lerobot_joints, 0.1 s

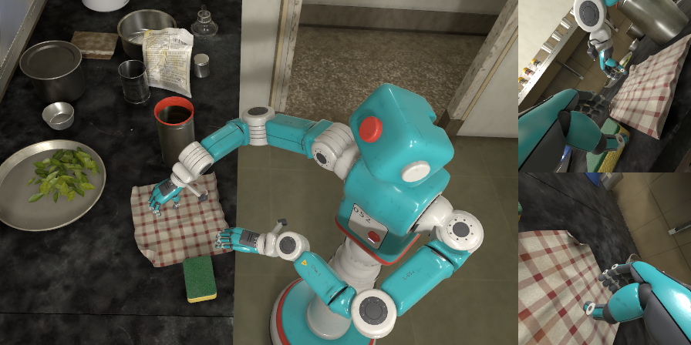R joints 4 67 12 102 52 -66 26, 356 -376 59, 5 -2 -100, 95 -31 5, 30, tips 10 11 82, 14 50 83, 3 50 83, -9 52 81, -18 50 73. L joints 78 1 -94 97 15 -40 66, 310 -205 72, 21 -45 -87, -43 75 -50, 40, tips 10 -6 82, 14 -56 83, 2 -55 83, -9 -56 80, -18 -58 72. Torso joints 292. Camera 657 142 1004, -46 -38 -80, -70 71 7
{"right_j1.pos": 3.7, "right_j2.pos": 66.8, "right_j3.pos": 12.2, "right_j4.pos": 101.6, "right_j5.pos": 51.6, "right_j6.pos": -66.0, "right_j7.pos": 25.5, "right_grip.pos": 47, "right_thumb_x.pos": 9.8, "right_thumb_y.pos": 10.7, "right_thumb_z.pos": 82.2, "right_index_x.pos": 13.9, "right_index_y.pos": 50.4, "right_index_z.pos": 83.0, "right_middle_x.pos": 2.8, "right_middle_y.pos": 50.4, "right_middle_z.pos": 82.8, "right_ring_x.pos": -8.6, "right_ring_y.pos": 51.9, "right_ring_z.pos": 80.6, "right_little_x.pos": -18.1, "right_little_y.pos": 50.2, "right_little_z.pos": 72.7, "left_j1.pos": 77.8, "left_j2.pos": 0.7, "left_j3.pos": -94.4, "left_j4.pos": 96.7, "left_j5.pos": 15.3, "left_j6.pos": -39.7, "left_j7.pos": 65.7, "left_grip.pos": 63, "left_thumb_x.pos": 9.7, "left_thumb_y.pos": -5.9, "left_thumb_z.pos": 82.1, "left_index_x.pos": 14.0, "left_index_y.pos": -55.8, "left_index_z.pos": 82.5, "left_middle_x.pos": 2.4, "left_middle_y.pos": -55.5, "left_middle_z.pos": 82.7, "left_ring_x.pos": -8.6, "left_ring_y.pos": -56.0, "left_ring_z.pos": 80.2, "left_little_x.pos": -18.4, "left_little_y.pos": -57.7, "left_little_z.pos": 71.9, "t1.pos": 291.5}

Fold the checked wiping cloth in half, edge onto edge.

{"right_j1.pos": 14.9, "right_j2.pos": 65.4, "right_j3.pos": 0.7, "right_j4.pos": 97.1, "right_j5.pos": 54.6, "right_j6.pos": -62.7, "right_j7.pos": 17.9, "right_grip.pos": 21, "right_thumb_x.pos": 9.8, "right_thumb_y.pos": 19.9, "right_thumb_z.pos": 82.2, "right_index_x.pos": 13.9, "right_index_y.pos": 42.2, "right_index_z.pos": 83.0, "right_middle_x.pos": 2.8, "right_middle_y.pos": 42.6, "right_middle_z.pos": 82.8, "right_ring_x.pos": -8.6, "right_ring_y.pos": 43.6, "right_ring_z.pos": 80.6, "right_little_x.pos": -18.2, "right_little_y.pos": 45.5, "right_little_z.pos": 72.1, "left_j1.pos": 77.8, "left_j2.pos": 0.7, "left_j3.pos": -94.4, "left_j4.pos": 96.7, "left_j5.pos": 15.3, "left_j6.pos": -39.7, "left_j7.pos": 65.7, "left_grip.pos": 63, "left_thumb_x.pos": 9.8, "left_thumb_y.pos": -5.9, "left_thumb_z.pos": 82.1, "left_index_x.pos": 13.9, "left_index_y.pos": -55.4, "left_index_z.pos": 82.5, "left_middle_x.pos": 2.4, "left_middle_y.pos": -55.5, "left_middle_z.pos": 82.6, "left_ring_x.pos": -8.6, "left_ring_y.pos": -56.2, "left_ring_z.pos": 80.3, "left_little_x.pos": -18.3, "left_little_y.pos": -57.7, "left_little_z.pos": 71.9, "t1.pos": 291.5}
